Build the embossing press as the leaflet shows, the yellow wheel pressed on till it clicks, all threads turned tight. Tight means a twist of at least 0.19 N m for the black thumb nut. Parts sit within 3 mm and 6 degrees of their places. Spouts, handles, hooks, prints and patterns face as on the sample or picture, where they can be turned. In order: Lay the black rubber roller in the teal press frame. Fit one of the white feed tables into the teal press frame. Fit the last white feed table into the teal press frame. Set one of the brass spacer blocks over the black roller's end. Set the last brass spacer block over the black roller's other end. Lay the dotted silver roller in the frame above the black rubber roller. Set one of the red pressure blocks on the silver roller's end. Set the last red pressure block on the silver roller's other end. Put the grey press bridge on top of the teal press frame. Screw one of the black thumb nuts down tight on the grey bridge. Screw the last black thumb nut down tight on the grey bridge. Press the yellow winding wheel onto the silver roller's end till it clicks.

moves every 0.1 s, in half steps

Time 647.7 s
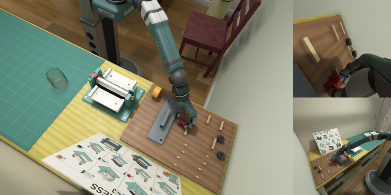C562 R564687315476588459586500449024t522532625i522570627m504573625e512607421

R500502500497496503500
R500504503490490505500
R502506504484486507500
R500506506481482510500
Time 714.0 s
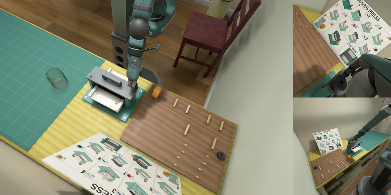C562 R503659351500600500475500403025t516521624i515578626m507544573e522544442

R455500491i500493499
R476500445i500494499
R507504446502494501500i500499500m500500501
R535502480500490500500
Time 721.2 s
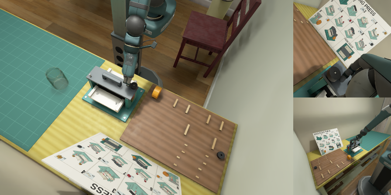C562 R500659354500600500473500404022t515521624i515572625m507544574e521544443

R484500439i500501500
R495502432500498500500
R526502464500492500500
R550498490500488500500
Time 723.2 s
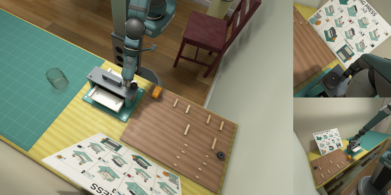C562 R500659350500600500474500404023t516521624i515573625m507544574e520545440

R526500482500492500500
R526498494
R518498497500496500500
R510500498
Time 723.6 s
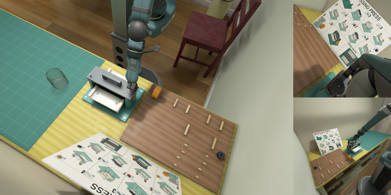C562 R504659348500600501477501403023t516521624i515573625m507544574e521545439

hold
hold
hold
Rt499505500i500495500
hold
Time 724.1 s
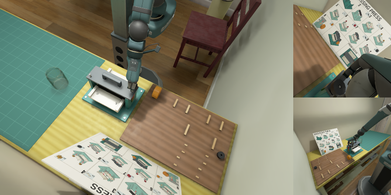C562 R504659348500600501477501403022t515522624i515572625m507544574e521545439

Ri500495500
Rt500504500i501500500
Ri501495499
Rt501509498i501489498m500500498
Rt502514496i502483496m500500497
Rt501514496m500500497
Rt501516496i502483496m500500497
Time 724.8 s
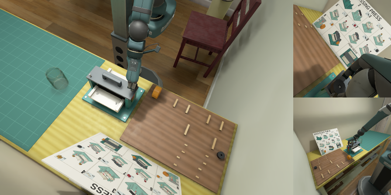C562 R504659348500600500477500403015t515526624i515569625m507544571e521545439

Rm500500497
Rm500500497
Rm500500497
Rt501513497i502485496m500500497
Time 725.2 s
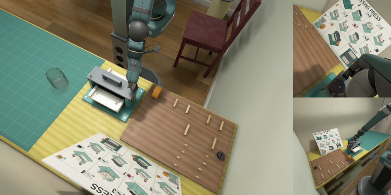C562 R504659348500600500477500403015t515526624i515569626m507544567e521545439

Rt501508498i502490498m500500497
Rt501506498i502492498m500500497
Ri501492498m500501498
Rt501507499
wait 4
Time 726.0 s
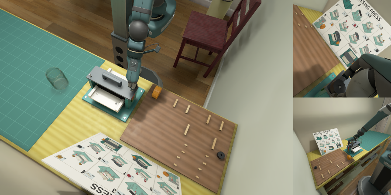C562 R504659348500600501477501403017t515526624i515569625m507545564e521545439

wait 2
Rt500509498m500500501
Rt500496500i500504500m500500502
Rt498495500i502505500m500500503
Rt492497500i508503500m500500503
Rt485502500i514498500
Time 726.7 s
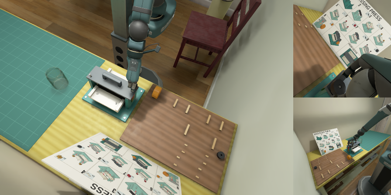C562 R504659348500600501477501403022t512522624i517573625m507545566e521545439

Rt483507500i517493500m500500502
Rt488509500i511491500
Rt498512500i502489499m500500502
Rt509515499i494485497
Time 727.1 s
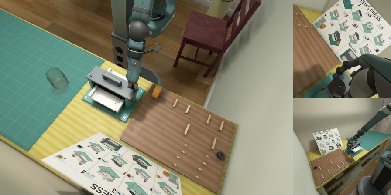C562 R504659348500600501477501403010t496530625i533564625m507545568e521545439

Rt513517498i491484495
Rt514509499i493488496
Ri493489496m500500501
Rt515509499i493489496
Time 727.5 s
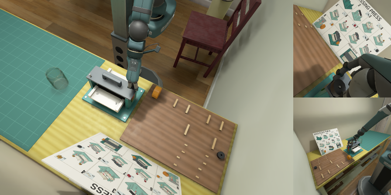C562 R504659348500600500477500403006t500533625i530562625m507545570e521545439

Rt514510498i492489496
Rt515512497i492488495
Rt515513496i492487495
Rt515514495i493486495
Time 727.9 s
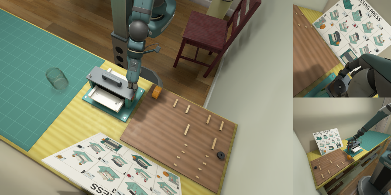C562 R504659348500600500478500403011t505529625i523566626m507545570e521545439

Ri494486495
Rt514516495
Rt508497500i496503500
Rt508495500i498506500
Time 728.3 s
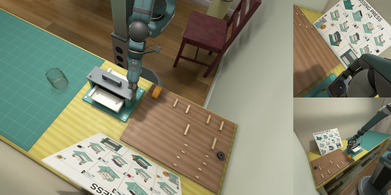C562 R505660348500600500478500402015t509526624i516568625m507545570e522546439

Rt506494500i499506500
Rt497497500i504503500
Rt488501500i512499500
Rt483506500i516494500
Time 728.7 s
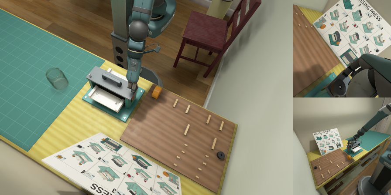C562 R504659348500600501478501403022t510522624i520573626m507545570e521545439

Rt485509500i515492500
Rt494510500i506491499
Rt505514500i497487498
Rt512517499i491484496
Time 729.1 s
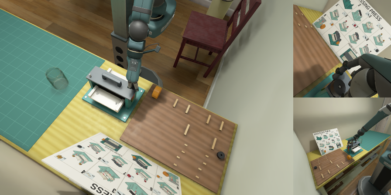C562 R504659348500600501477501403006t498533625i532562625m507545570e521545439

Rt514511500
Rt513509499
Rt514509499i493489496
Rt514510497i492489495
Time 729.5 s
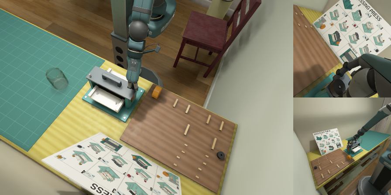C562 R504659348500600500478500403006t500533625i530562625m507545570e521545439

Rt515510497i491489495
Rt517511497i492488495
Rt518512497i492488496
Rt519513497i493488496
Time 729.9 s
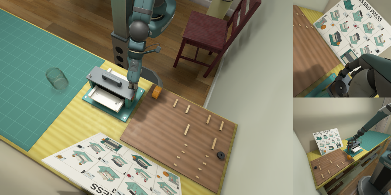C562 R505660348500600500478500402009t500531623i523564625m507545570e522546439

hold
Rt514496501i494504500
Rt514494501i496506500
Rt513493501i497508500
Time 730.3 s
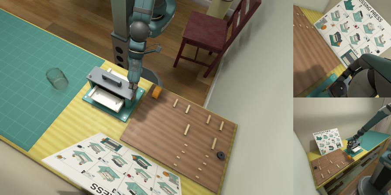C562 R505659348500600500478500402018t510525624i516570626m507545570e522545439

Rt502496500i501504500
Rt492499500i509501500
Rt484504500i515496500
Rt483509500i516492500
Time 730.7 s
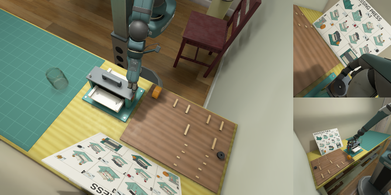C562 R504659348500600501478501403022t506522625i524572626m507545570e521545439

Rt490510500i510491500
Rt501513500i501488499
Rt510516499i493485496
Rt513516498i491484495
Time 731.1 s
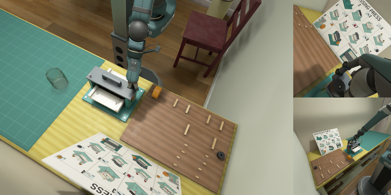C562 R504659348500600501477501403005t498534625i532561625m507545570e521545439

Rt514510499i492488496
Rt514509499i493489496
Rt514509499i493489496
Rt514510498i493489495
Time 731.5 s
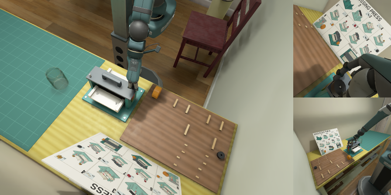C562 R505659348500600500478500403006t500532624i529562625m507545570e521545439

Rt515511497i492489495
Rt516511497
Rt517512497i493488495
Ri494488496
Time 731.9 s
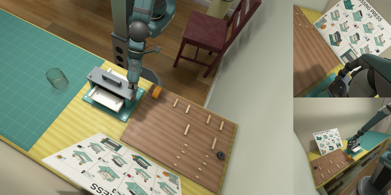C562 R505660348500600500478500402009t501530623i524564625m507545570e522546439

hold
Rt512511498i497490497
Rt509500500i499500499
Rt507493501i500507500
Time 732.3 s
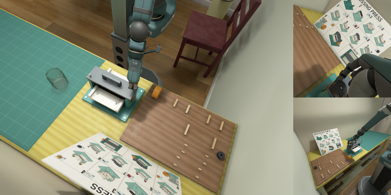C562 R505660348500600500478500402013t502528623i522566625m507545570e522546439

Rt507493501i499508500
Rt506494501i497506500
Rt506497500i496503500
Rt507498500i495501500
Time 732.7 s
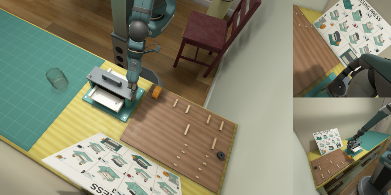C562 R504659348500600500478500403023t511522624i518574625m507545570e521545439

Rt499500500i501500500
Rt500499500i499500500m500499502
Rt502499500i498500500m499499504
hold
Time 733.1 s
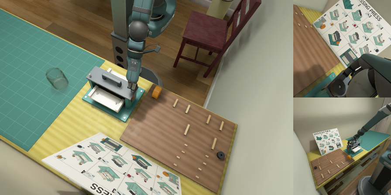C562 R504659348500600501477501403023t513521624i516574625m506544573e521545439

R501492498
R508476494500498500500m500500501
R526466482499494502500i500499500
R555476463499486502500
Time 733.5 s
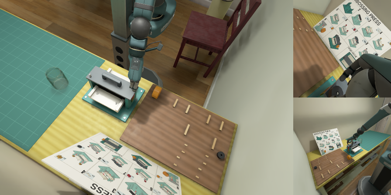C562 R508654346500600500481500402024t515520624i515574625m506544574e522545441

R581492445500480500500
R593500435500478500500
R596500434500478500500
R597500436500480500500
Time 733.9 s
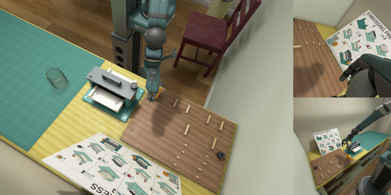C562 R525654333499600501496501400023t515520624i515574625m506544574e526547433

R597500436498480499500
R598502434498482499500
R599500437498482499500
R599500437498482499500
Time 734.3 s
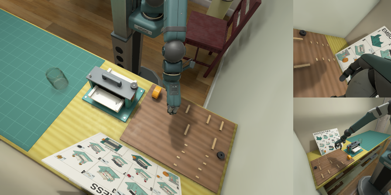C562 R545654319500600500510500400023t515520624i515574625m506544574e531553423

R597500436498484499500
R597500436498486499500
R596500437498486499500
R596500437498486499500
